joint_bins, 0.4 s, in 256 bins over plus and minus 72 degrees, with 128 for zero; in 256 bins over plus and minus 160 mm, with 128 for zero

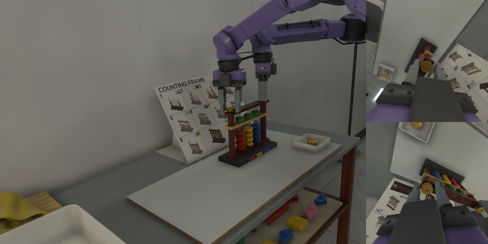R joints 99 15 83 67 -45 -108 -121, 585 -49 204, 0 0 -100, -46 89 0, 41. L joints 131 -13 2 66 28 -76 131, 612 132 204, 0 0 -100, 98 20 0, 40. Torso joints 655. Base. Camera 106 978 466, 62 -73 -29, -78 -62 -8

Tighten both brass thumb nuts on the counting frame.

132 127 121 128 131 133 155 1 128 132 133 128 121 129 101 0 128 128 128 128
